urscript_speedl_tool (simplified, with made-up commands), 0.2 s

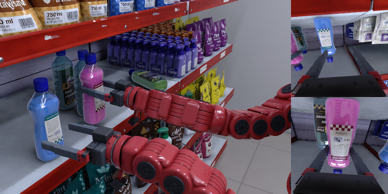R -166 323 831, -87 -5 50, -50 0 -87, 68. L -193 344 568, -91 1 42, -42 0 -91, 80. Camera 467, 0 40 92, 100 0 0

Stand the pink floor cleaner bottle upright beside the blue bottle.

right: speedl(in_tool([-0.001, 0.131, 0.013, -0.15, 0.02, 0.00]), a=5)
right: rq_move(62)
left: speedl(in_tool([0.000, 0.001, 0.000, 0.00, 0.00, 0.00]), a=5)
left: rq_move(0)
